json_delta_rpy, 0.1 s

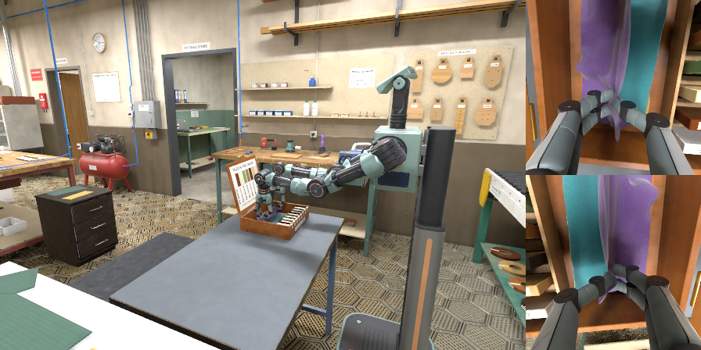R 657 -105 865, 6 5 -100, 100 0 6, 0, tips 0 -7 143, 12 6 145, -12 6 145. L 661 54 866, 7 -17 -98, -100 0 -7, 0, tips 0 5 144, 12 -6 146, -12 -6 146. Base. Camera 44 1378 1458, 41 -88 -24, -91 -43 0

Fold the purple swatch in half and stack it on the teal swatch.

{"right": {"position": {"x": -2.3, "y": -0.2, "z": -2.0}, "rotation": {"roll": 0.2, "pitch": 0.4, "yaw": 0.0}}, "left": {"position": {"x": -2.8, "y": -0.6, "z": -1.7}, "rotation": {"roll": -0.4, "pitch": 0.6, "yaw": 0.1}}}
